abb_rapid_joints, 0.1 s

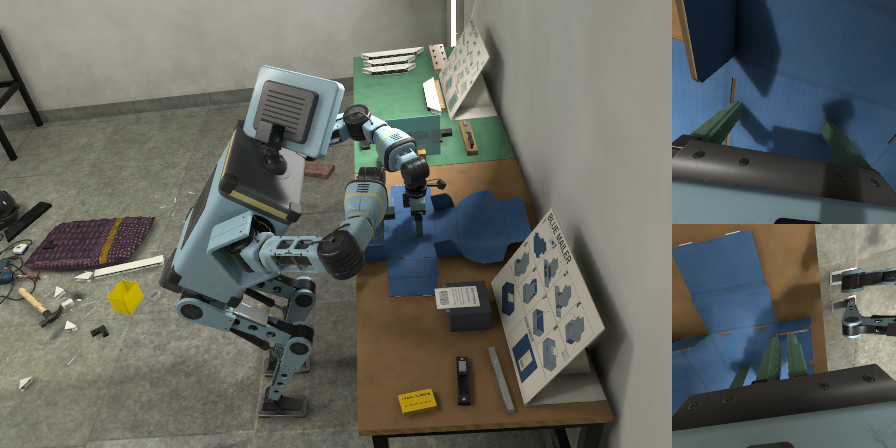R joints 148 35 -94 114 -71 91 -11, 453 -124 115, 1 0 -100, -100 1 -1, 10. L joints 139 13 -105 78 103 -80 62, 585 41 15, 1 0 -100, -1 -100 0, 110. Torso joints 232. Base. Camera 488 -1554 1326, -9 78 -63, 99 1 -12
T_ROB_R: MoveAbsJ [148.2,35.1,-94.0,114.2,-71.5,90.5,-10.7], vmax, fine, tool0;
T_ROB_R: g_MoveTo 10.4;
T_ROB_L: MoveAbsJ [138.5,13.0,-104.7,78.3,103.0,-80.4,62.1], vmax, fine, tool0;
T_ROB_L: g_MoveTo 109.5;
Set_torso [232.5];
Set_base [0.0,0.0,0.0];

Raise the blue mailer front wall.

T_ROB_R: MoveAbsJ [147.2,36.8,-93.7,123.2,-72.2,88.1,-3.7], vmax, fine, tool0;
T_ROB_R: g_MoveTo 0.2;
T_ROB_L: MoveAbsJ [137.3,12.9,-105.3,77.9,102.3,-79.1,62.2], vmax, fine, tool0;
